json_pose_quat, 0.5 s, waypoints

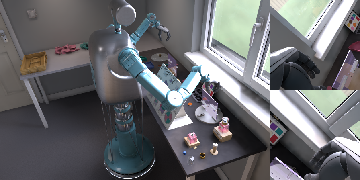R 556 -292 954, 6 -1 -100, 100 -3 7, 21, tips 15 29 125, 21 65 126, 4 65 125. L 520 390 1060, 0 0 -100, -91 42 0, 29, tips 15 -25 124, 21 -69 125, 4 -69 125. Base. Camera -206 -1267 1844, 20 79 -58, 95 -30 -8
{"right": {"position": [0.556, -0.292, 0.954], "rotation": [0.027, 0.717, 0.696, 0.019], "gripper": 0.021, "thumb": [0.015, 0.029, 0.125], "index": [0.021, 0.065, 0.126], "middle": [0.004, 0.065, 0.125]}, "left": {"position": [0.520, 0.390, 1.060], "rotation": [0.001, -0.538, 0.843, -0.001], "gripper": 0.029, "thumb": [0.015, -0.025, 0.124], "index": [0.021, -0.069, 0.125], "middle": [0.004, -0.069, 0.125]}, "base": [0.000, 0.000, 0.000]}

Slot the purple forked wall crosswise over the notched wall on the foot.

{"right": {"thumb": [0.016, 0.029, 0.125]}, "left": {"position": [0.551, 0.347, 1.064], "rotation": [-0.002, -0.648, 0.762, 0.010], "index": [0.021, -0.070, 0.125]}}
